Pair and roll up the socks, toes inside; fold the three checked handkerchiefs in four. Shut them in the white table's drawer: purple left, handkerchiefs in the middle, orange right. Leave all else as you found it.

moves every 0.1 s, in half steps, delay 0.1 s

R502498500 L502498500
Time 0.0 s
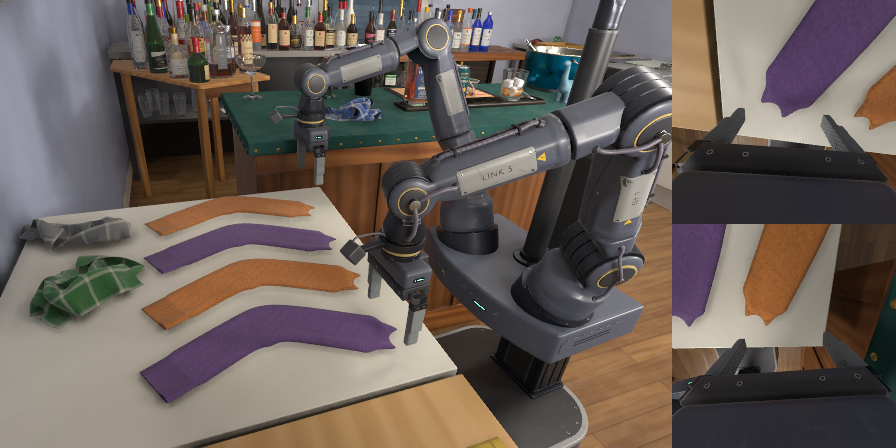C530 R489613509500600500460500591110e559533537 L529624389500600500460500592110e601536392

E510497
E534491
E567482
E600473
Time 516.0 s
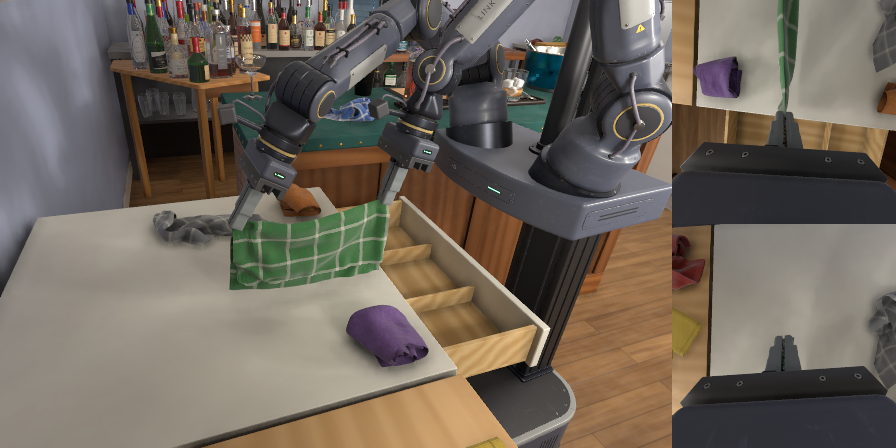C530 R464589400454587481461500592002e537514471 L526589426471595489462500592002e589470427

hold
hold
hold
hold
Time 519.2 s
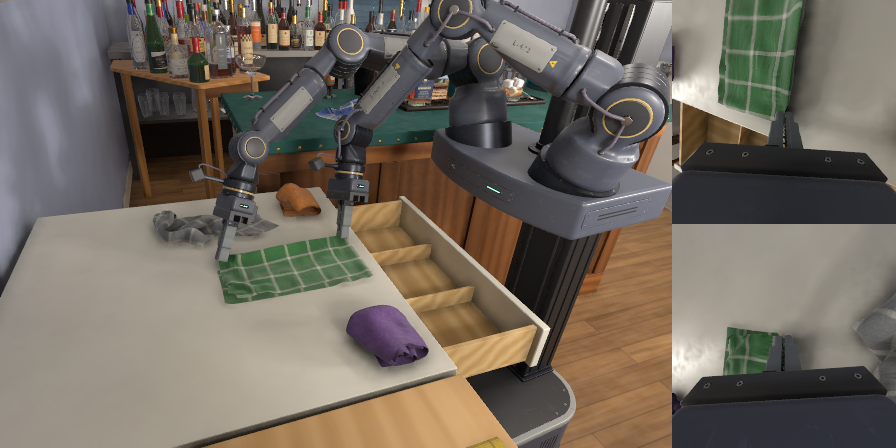C530 R448629433480585451450534580002e508537508 L510629460494590457456536582002e559513472

L501498498
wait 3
R503498499
R503498497 L501498496
hold
hold
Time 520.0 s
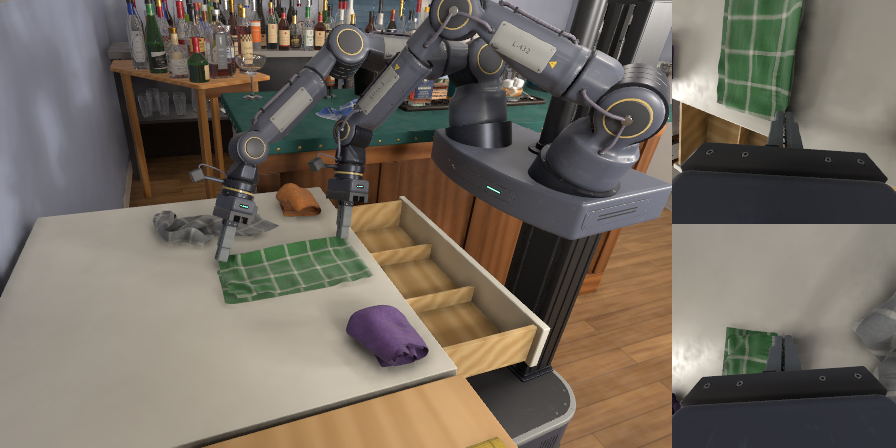C530 R448629433479585451450534580002e508537508 L510629459494590457456536582002e558513472

hold
R503498499500500500516 L502498501500500500516
hold
L503500499
hold
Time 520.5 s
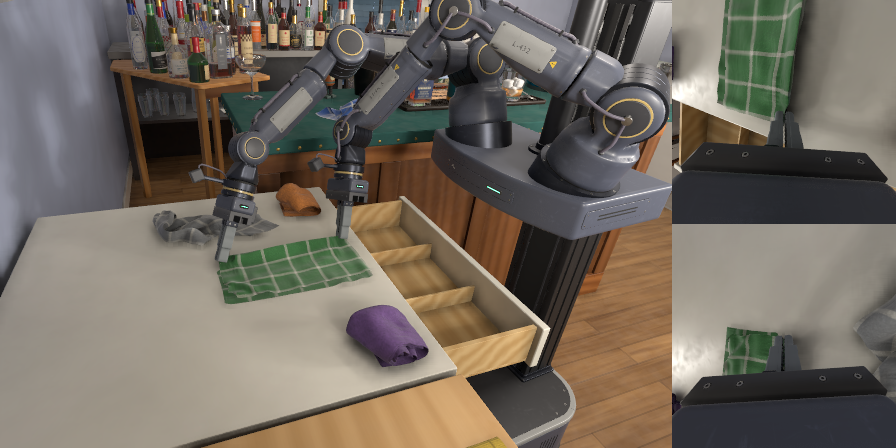C530 R448629433480585451450534580003e508537508 L509629459494590457456536582016e558513472

hold
hold
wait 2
R500498506 L500498506
R497496514 L497496514
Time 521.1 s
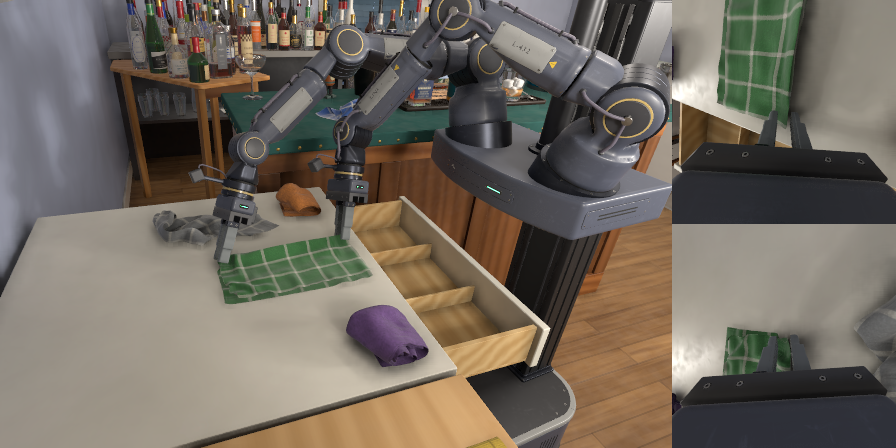C530 R447629433480585451450534580018e508537508 L509629460494590457456536582018e558513472

R493492523 L494494521
R491486524 L491488524e496506499
R491476524504502501500 L490476526506502502500
R493462525509504504500 L490462526511504504500
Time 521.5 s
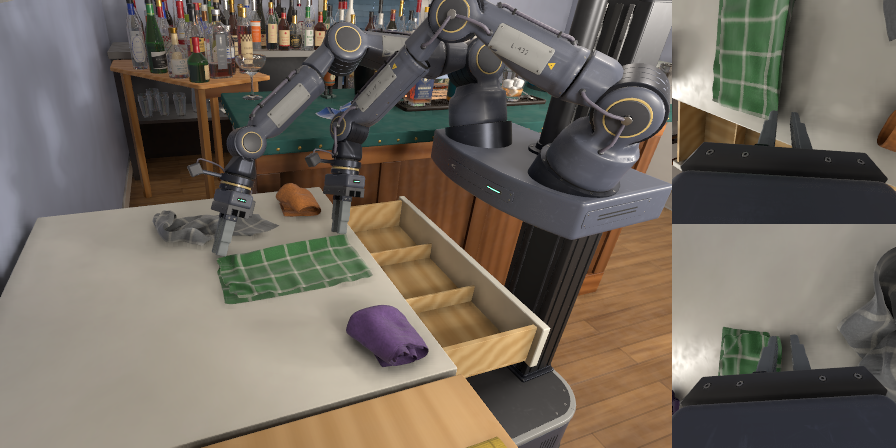C530 R445627438479585451450534580018e507536511 L507627464494590457456536582018e558514473

R495446519513506505500 L494450521513504505500
R496440516515506506504 L496442516515504506504
R496444516513502505500e511456494 L499440502516512504500
R497450520513494505509 L503444486516520502509
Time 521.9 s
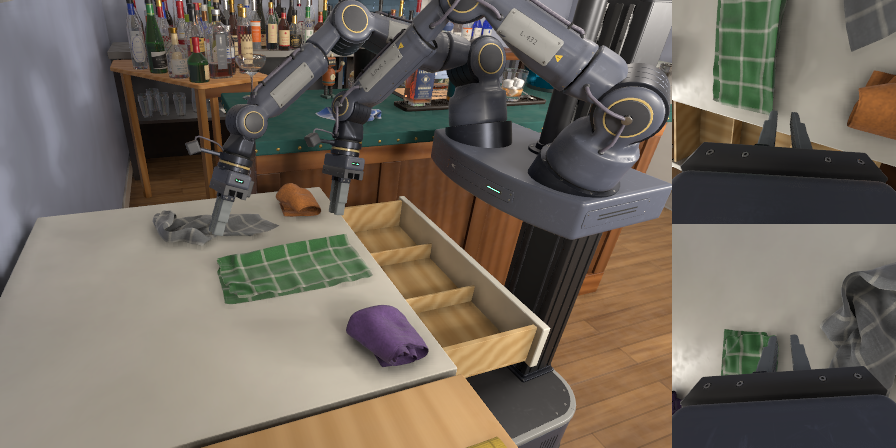C530 R444615443474588461452523584018e509523510 L506615468488594469460524588018e562502466

R502460524512488502500 L510452463515526499500
R507466526511486500513 L515456444513528499504
R509470527511486500500 L518460430511528498500
R512474526508488501505 L520466426511526498505
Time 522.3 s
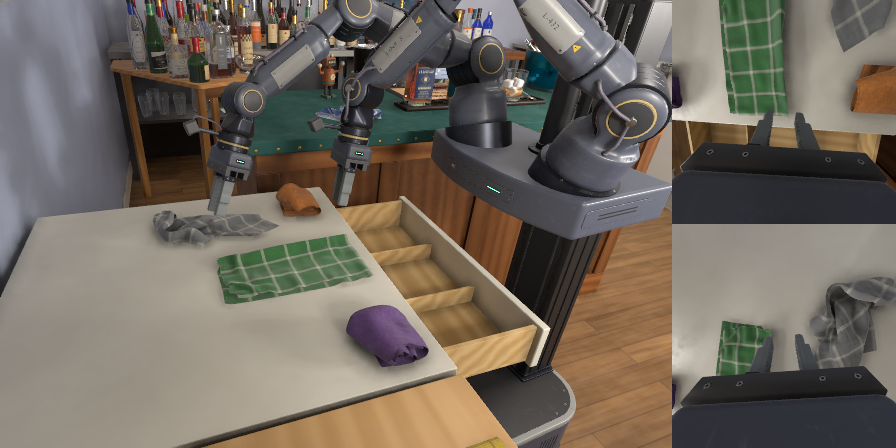C530 R444608448477591466444516581031e511517513 L508606457483597481478515597031e566489449

R516482525508488501500 L518474424511526498500
R517486523508486501500 L517478423511526498500
R519490522511482500500 L515486420510530497500
R520494520511478500500 L513492421508532497500
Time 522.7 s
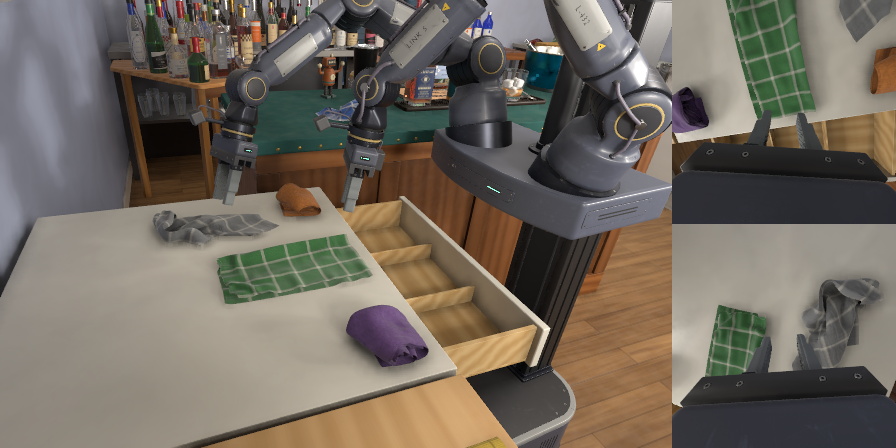C530 R447605453480593470435510575036e512512516 L511601441483598493499507600036e570484428

R524496520510472502500 L510498423506534496500
R527496519510468502503 L508500424502536494503
R531498520508468501500 L505500425502536494500
R532500523510468502500 L504500422502536494500
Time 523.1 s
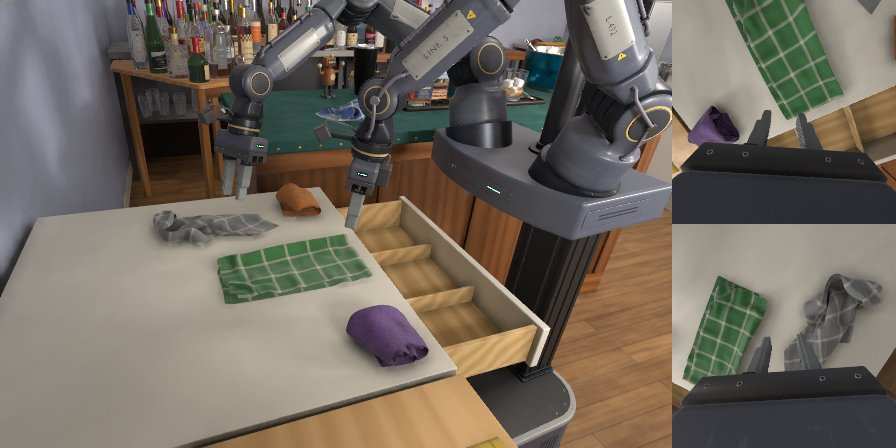C530 R452605457485595473422505562036e512510519 L513601426485599499522504597036e573486413

R533498521510466502500 L502502422502536494500
R535498515511466500503 L501504425502534494500
R530498516508474501500 L501504441501528496500
R522498510504484500500 L500502461501520498500
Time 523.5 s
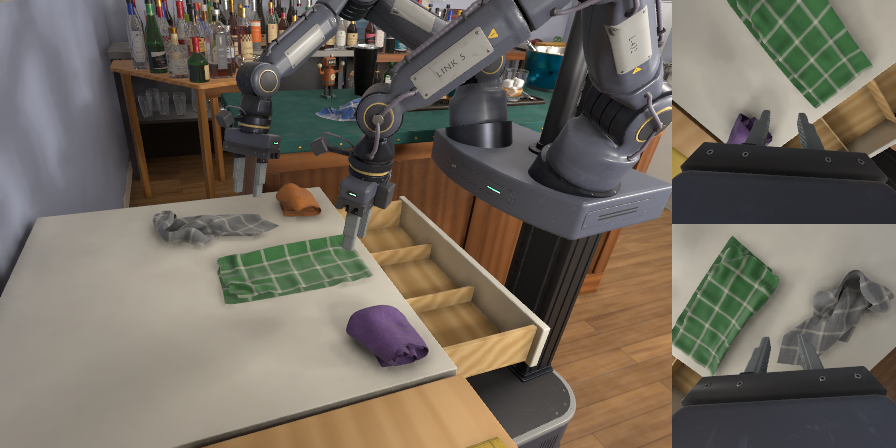C530 R459605461490597477408500540039e513507523 L512602409490599505548500588039e577492395

R512500507503492499500 L501500481499510497500
hold
hold
hold
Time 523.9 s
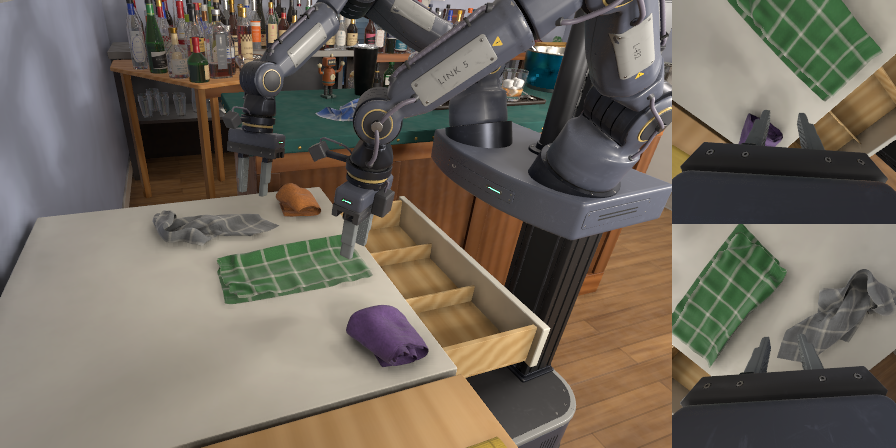C530 R460605462492597478407500536039e513507523 L512602406491599505552500586039e577494393

hold
hold
hold
L501498503
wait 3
R508498497500492500500 L495504502500508500500
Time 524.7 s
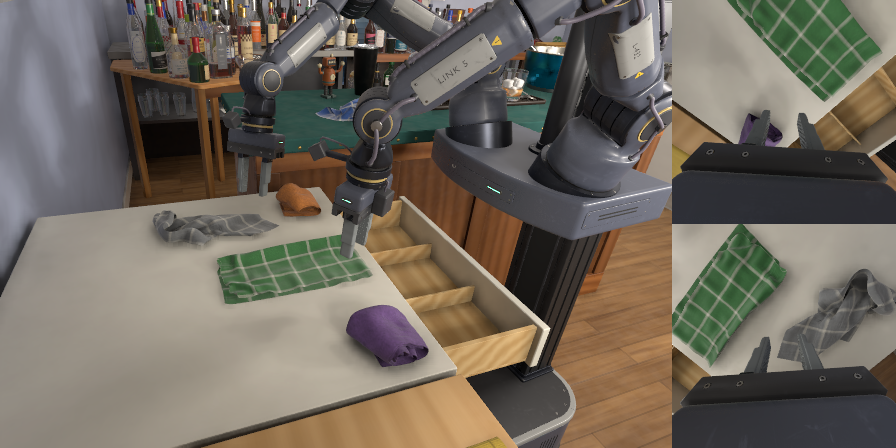C530 R460605462492597478407500536039e513507523 L512602406491599505552500586039e577493394

R516500491502482501500 L485508505498516499500
R523504483502474501500 L476514508498522499500
R529508479502468501500 L469520509497526497500
R530514477504466500500 L469526509497528497500
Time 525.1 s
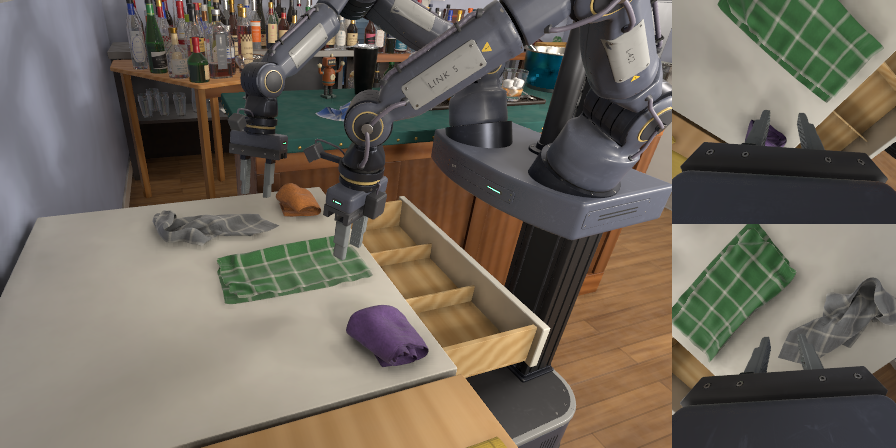C530 R464605460495597478403500523039e512508523 L508604407493600505562500579039e573499394

R531518475504464500500 L468528511497530497500
R531520473504464500500 L470530512497530497500
R532522472503466499500 L471532515496528499500
R530524471502466501500 L471536515496528499500
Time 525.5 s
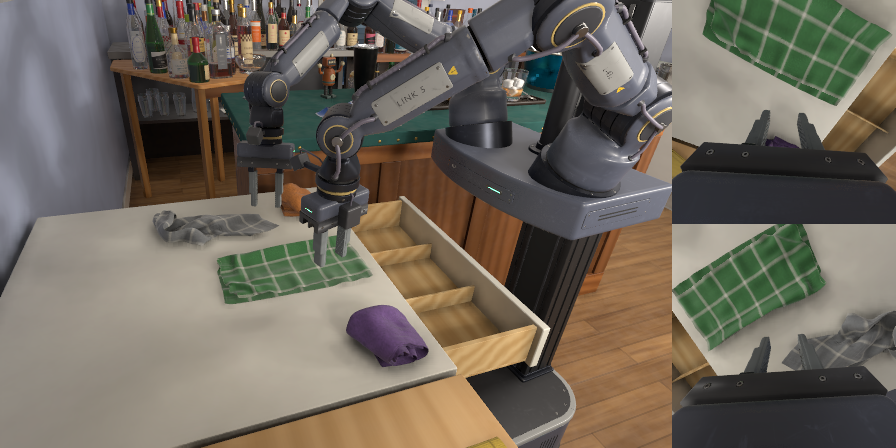C530 R470610454501598480400500496039e511512519 L501611410497600504577500563039e565508396

R532528472502466501500 L471540515494528498500
R531536469504468501500 L473542515494528498500
R531540469504468501500 L477544517496528499500
R526534476502474501500 L482538513498522499500
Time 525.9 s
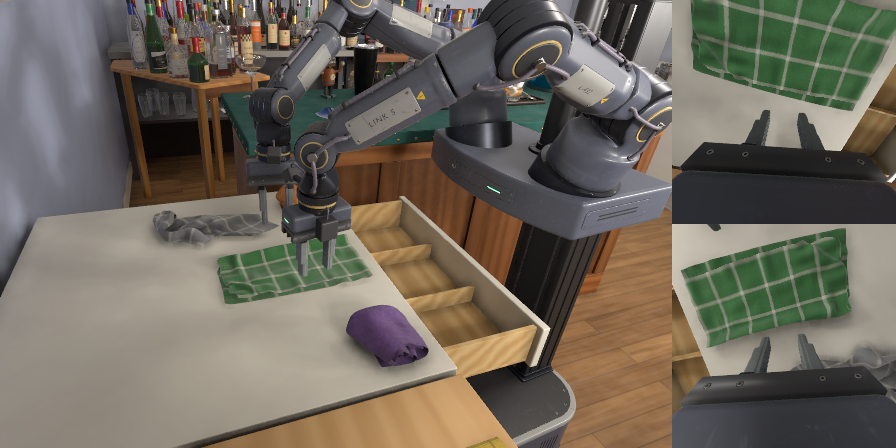C530 R476617447505598483404500471039e510518512 L495620413500600501589500545039e558518400

R517524483500482500500 L488526508498514499500
R509512493 L494510504
hold
R502498501 L502498501499500502500
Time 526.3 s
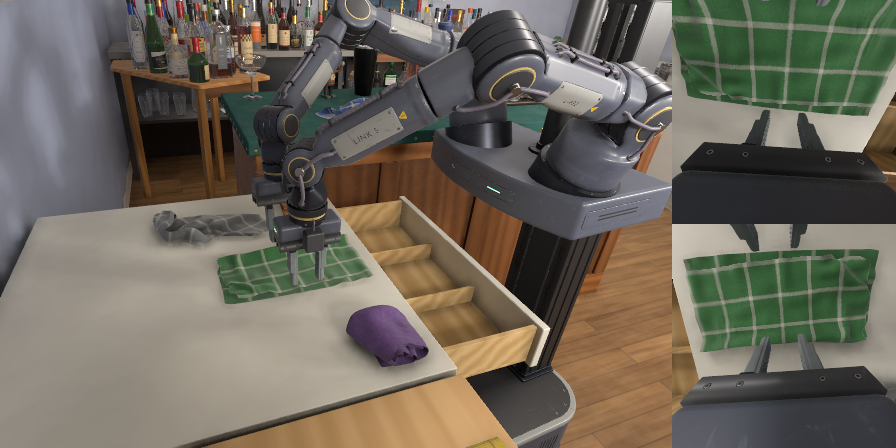C530 R479622444507598484408500461039e510521510 L492625414500600500593500537039e556522402

hold
hold
R501512503 L502506501
R502526505 L503514503
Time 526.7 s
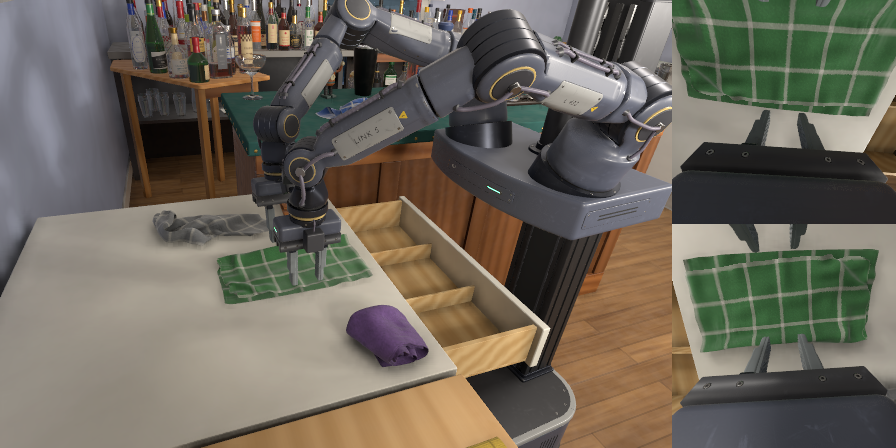C530 R479622444507598484408500461039e510522510 L492625414500600500593500537039e556522402

R502532507 L502518505
R502528505 L500516504
R503516503500500500497
hold
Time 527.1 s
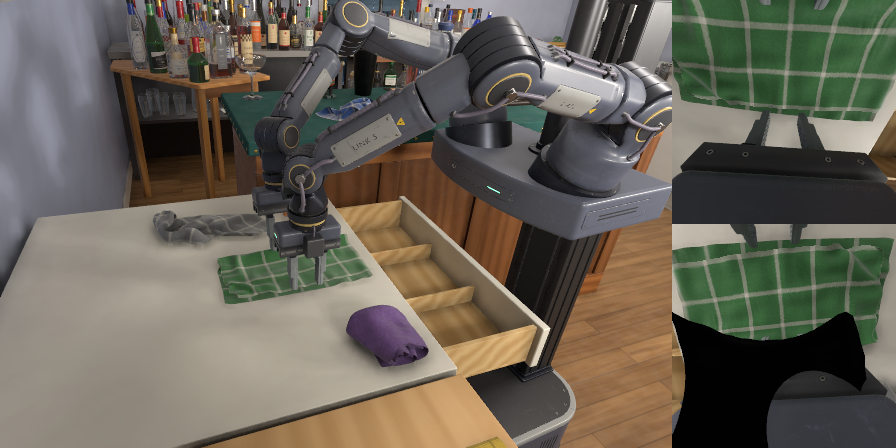C530 R479629445507598484408500461039e509526510 L492629415500600500593500537039e555525402

hold
R502498501
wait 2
R502504501 L502504501
R502510501500500500503 L502510501
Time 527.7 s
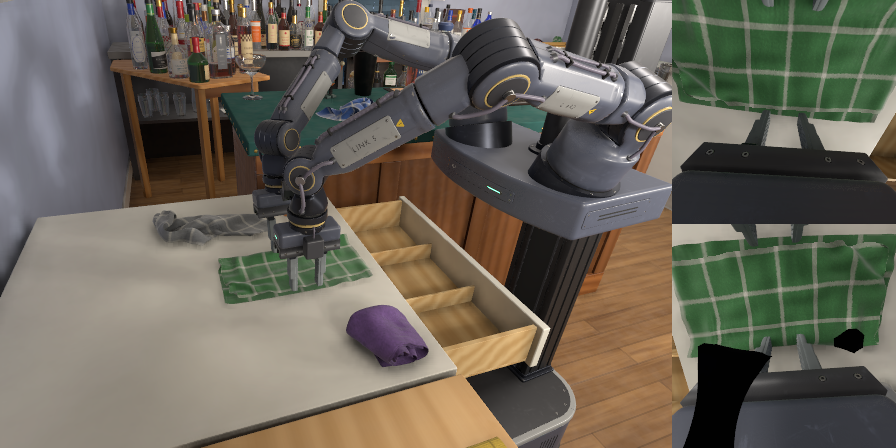C530 R479629445507598484408500461036e509526510 L492629415500600500593500537039e555525402

R502514501 L503514499
R502514501e497518501 L503512499
R502508501e497516503 L504508501
R502502501500500500503 L504502501500500500497
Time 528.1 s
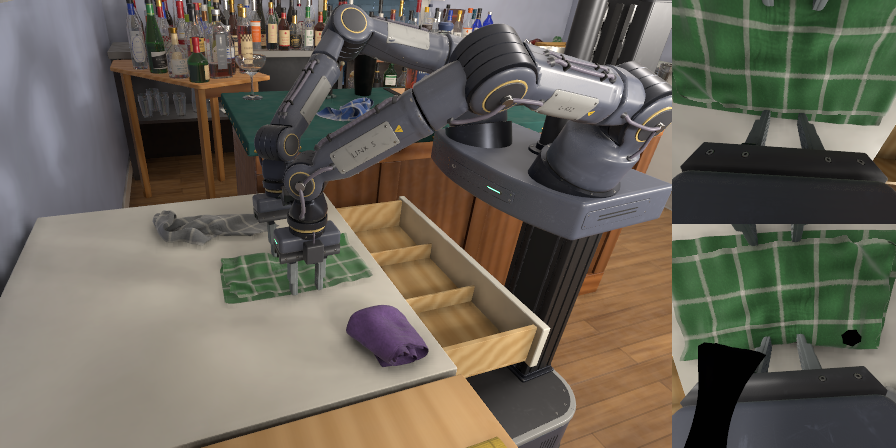C530 R479632445507598484408500461038e508528510 L492632415500600500593500537039e555527402

R502500501500500500497 L502502501500500500496
L502502501500500500509
hold
R502500501
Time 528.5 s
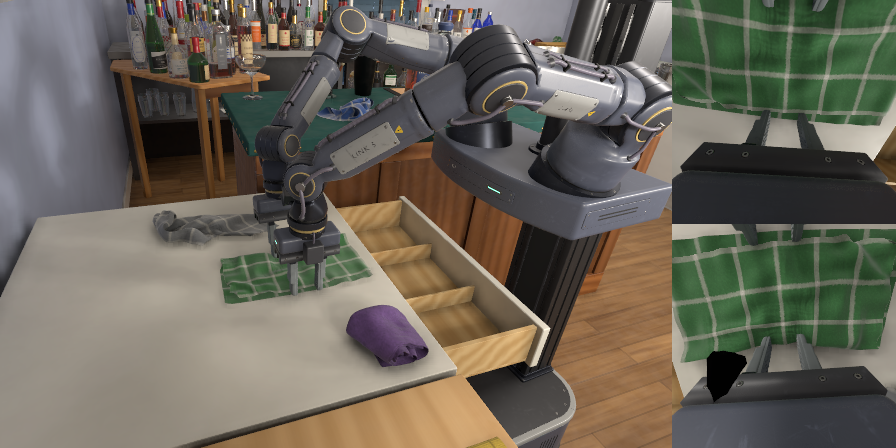C530 R479632445507598484408500461036e508528510 L492632415500600500593500537035e555527402

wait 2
R502500501500500500503
R502500501500500500503
R502500501500500500503
R502500501500500500503
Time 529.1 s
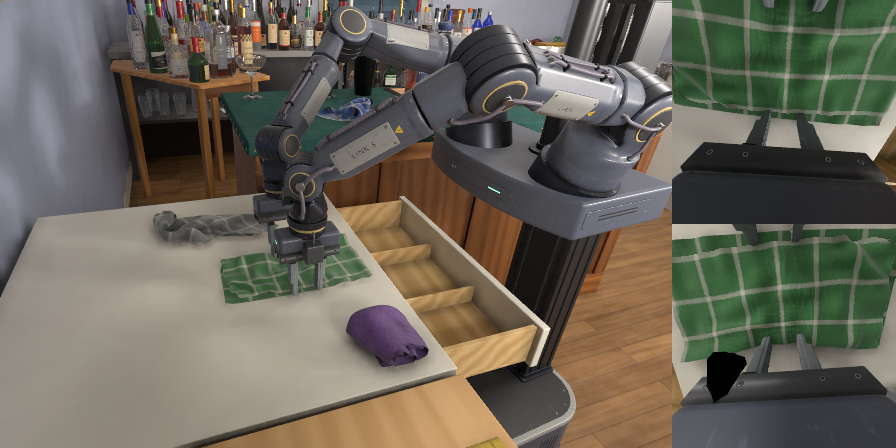C530 R479632445507598484408500461038e508528510 L492632415500600500593500537038e555527402

R502500501500500500497
R502500501500500500492 L504502501500500500493
hold
hold
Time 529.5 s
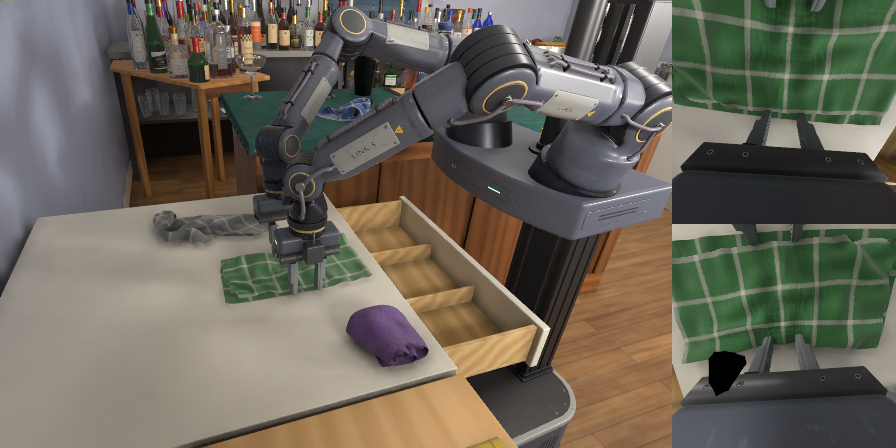C530 R479632445507598484408500461031e508528510 L492632415500600500593500537038e555527402

hold
R502500501502500501495 L502502501500500500495
hold
hold
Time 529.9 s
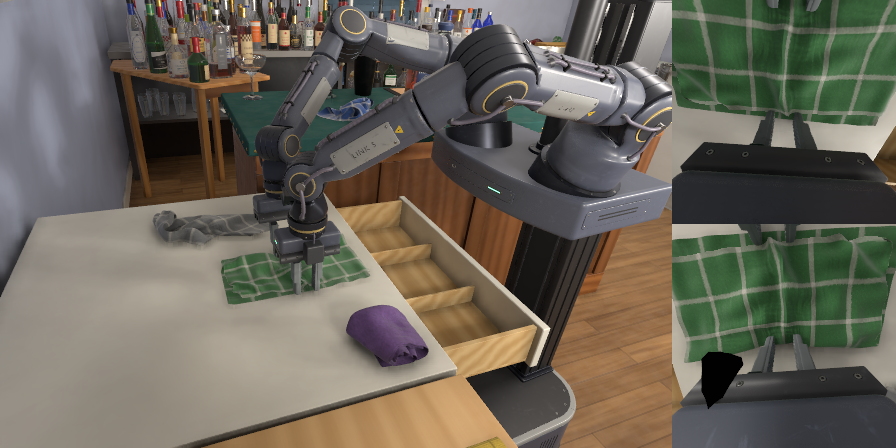C530 R479632445506599484408500461026e508528510 L492632415500600500593500537026e555527402

hold
R502500501500500500494 L502502501498500499494
hold
hold
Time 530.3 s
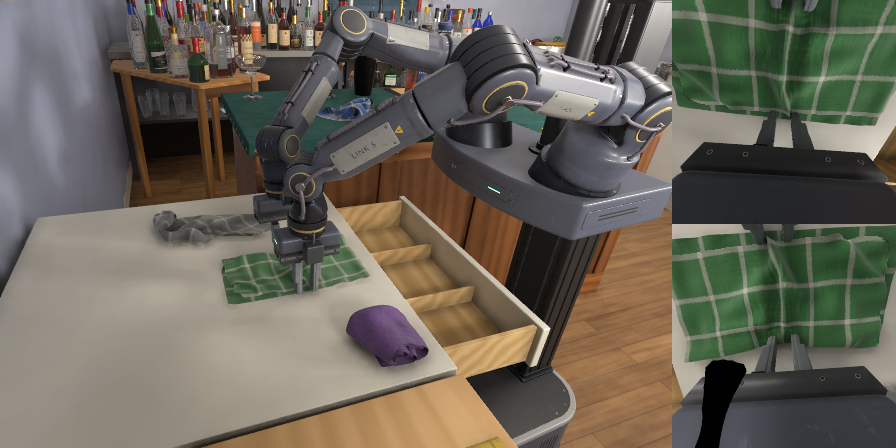C530 R479632445506599484408500461020e508528510 L492632415500600500593500537020e554527403

hold
R502500501500500500495 L504502501500500500495
hold
hold
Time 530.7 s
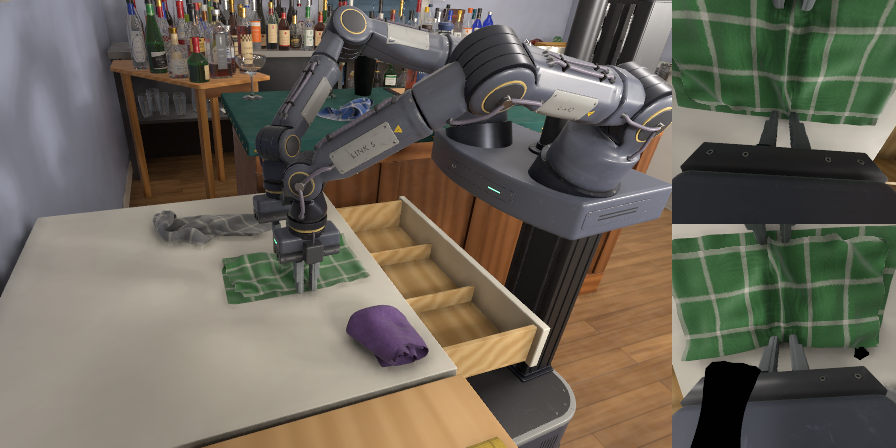C530 R479632445506599484408500461015e508528510 L492632415500600500593500537015e554527403

R504500501500500500495 L502502501500500500494
hold
R502500501
R502500501501500498497 L504502501500500500497
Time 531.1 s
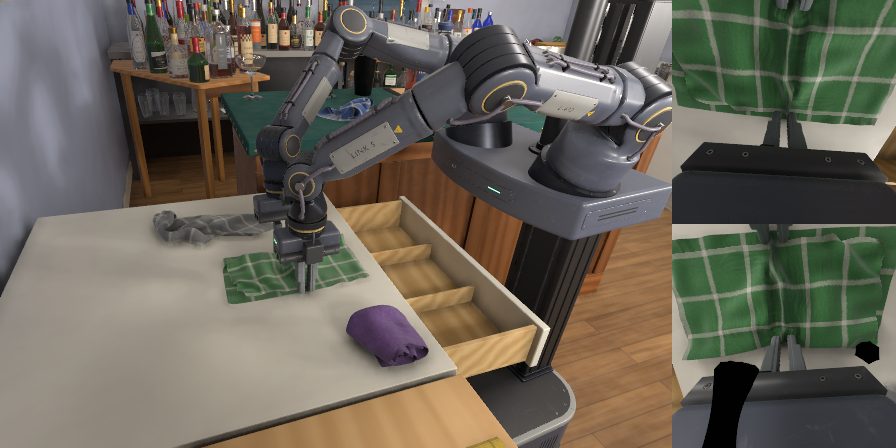C530 R479632445506599484408499462010e508528510 L492632415500600500593500537009e554527403

R502500501501500498497
L502502501500500500505
hold
hold
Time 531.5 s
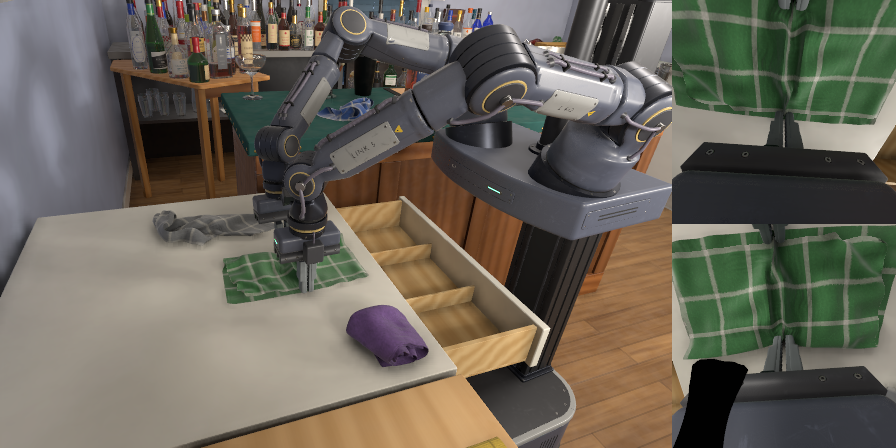C530 R479632445507599484408501461005e508529510 L492632415500600500593500537003e554527403

R502500501499500502495 L502502501500500500495
hold
hold
hold
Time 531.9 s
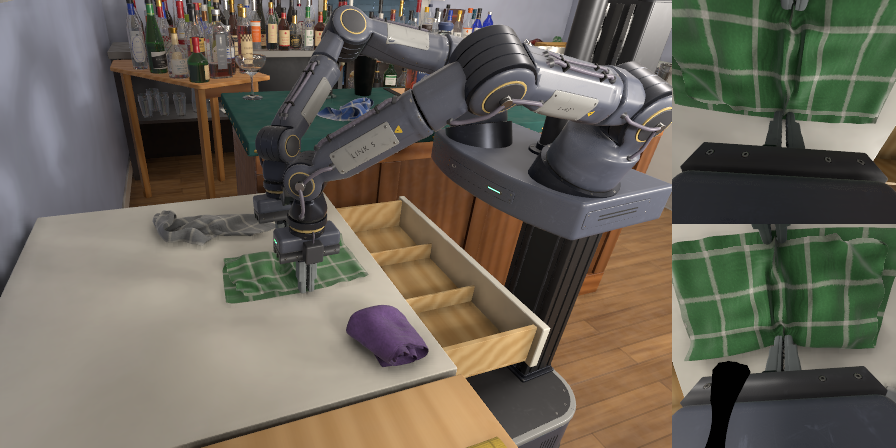C530 R479632445506599484408500462002e508528510 L492632415500600500593500537001e554527403

hold
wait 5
R501494498 L502496501
R501486498 L502488501
R502476501 L502478501
